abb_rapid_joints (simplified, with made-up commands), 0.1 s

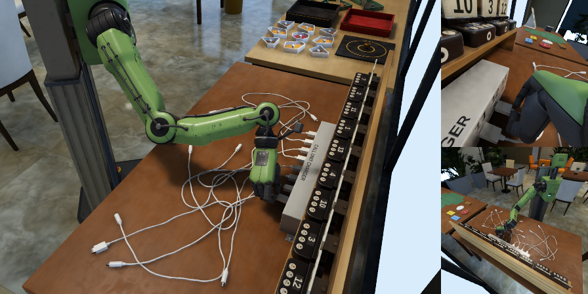R joints 26 49 76 -104 112, 455 -637 827, 24 -24 -94, -63 -78 4, 1, tips 18 34 106, 18 58 108, 7 43 74, -9 41 66. Torso joints 589. Base. Camera 178 -1207 1536, 16 74 -65, 98 -21 1
MoveAbsJ [25.6,49.0,75.9,-104.5,112.1], v10, fine, tool0;
g_MoveTo 1.2;
Set_thumb [17.6,34.3,106.4];
Set_index [18.5,57.8,107.9];
Set_middle [6.7,43.2,73.9];
Set_ring [-9.5,40.7,65.7];
Set_torso [588.5];
Set_base [0.0,0.0,0.0];

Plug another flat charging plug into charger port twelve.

MoveAbsJ [26.4,48.7,74.5,-103.0,111.6], v60, fine, tool0;
g_MoveTo 0.0;
Set_thumb [17.9,35.8,104.9];
Set_index [19.0,54.4,106.4];
Set_middle [6.7,43.2,74.1];
Set_ring [-9.5,40.7,65.8];
Set_base [0.1,0.0,0.0];
